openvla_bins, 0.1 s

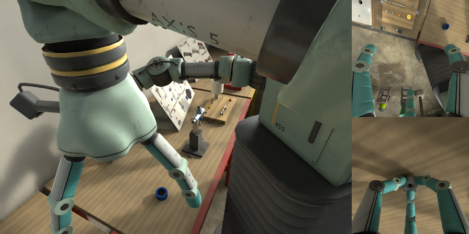R -285 173 880, 3 82 57, 99 -10 9, 22, tips 0 -19 146, 17 10 145, -15 9 146. L -60 89 252, 6 82 57, -30 -53 80, 142, tips 0 82 147, 71 -41 147, -71 -41 147. Base. Camera 644, -6 -82 -57

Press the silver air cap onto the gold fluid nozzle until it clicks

128 126 127 128 128 128 12 128 128 128 128 128 128 128 128 128 128 128 128 128 128 128 255 128 128 128 128 128 128 128 128 128 128 128 128
